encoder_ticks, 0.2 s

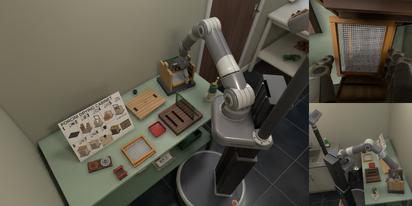R joints 61 57 -2 86 -7 42 -19, 344 -545 114, 1 0 -100, 55 -84 1, 152, tips 0 -91 176, 30 88 179, 0 88 179, -30 88 179. Torso joints 981. Base. Camera 371 781 1357, 9 -63 -77, -99 -13 -1
2746,2699,2026,3030,1966,2525,1829,152,0,-91,176,30,88,179,0,88,179,-30,88,179,981,0,0,2048

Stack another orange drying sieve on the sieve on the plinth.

2748,2683,2029,3061,1979,2480,1839,152,0,-91,176,30,88,179,0,88,179,-30,88,179,981,0,0,2048
